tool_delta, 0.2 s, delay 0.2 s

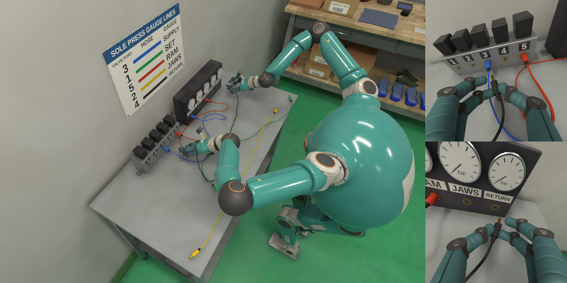R 100 881 1083, -67 56 50, 42 -27 87, 11, tips 0 -11 146, 12 23 147, -12 10 144. L -110 870 653, -77 56 30, 52 28 81, 11, tips 0 11 145, 12 -23 146, -12 -10 144. Base. Camera 945, 0 78 62, 100 -1 0

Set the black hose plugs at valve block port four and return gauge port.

R505500529523508485489t500513493i500500500m500480490 L518524551477508514489t500485494i500500500m500520491
